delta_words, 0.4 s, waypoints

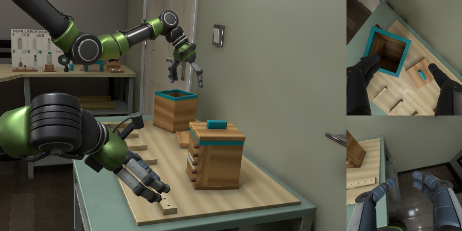R -12 322 634, 75 64 17, 22 0 -98, 36, tips 0 -27 146, 12 26 147, -12 26 147. L 71 275 1433, 15 96 25, 83 1 -55, 104, tips 0 62 146, 12 -59 147, -12 -61 147. Base. Camera 1296, 2 28 96, 100 -6 0

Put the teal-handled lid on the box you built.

R tipaway 0 close 1t500500500i500500500m500500500 L right 24 down 20 near 86 tipaway 1 ccw 19 tipright 1 close 32t500484500i500517500m500519500 B500500500
